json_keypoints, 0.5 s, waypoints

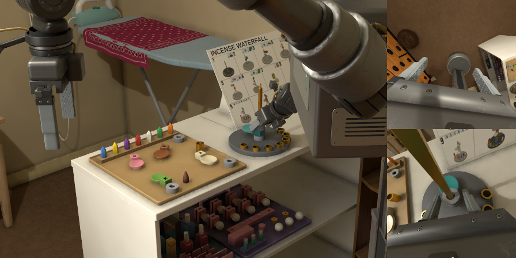R 151 -736 848, 39 -61 -69, -84 -54 0, 53. L 548 285 1301, 0 0 -100, 0 -100 0, 110. Camera 310 1188 1688, 3 -91 -40, -100 -2 -3
{"right": {"points": [104.0, -663.0, 930.8, 181.7, -716.2, 848.1, 120.6, -755.4, 847.8]}, "left": {"points": [547.6, 284.9, 1420.9, 547.5, 219.9, 1300.9, 547.5, 349.9, 1300.9]}}

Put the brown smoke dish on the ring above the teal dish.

{"right": {"points": [99.9, -643.5, 950.7, 176.3, -697.4, 867.1, 114.5, -735.6, 866.8]}, "left": {"points": [547.5, 285.4, 1420.9, 547.5, 220.3, 1300.9, 547.4, 350.3, 1300.9]}}
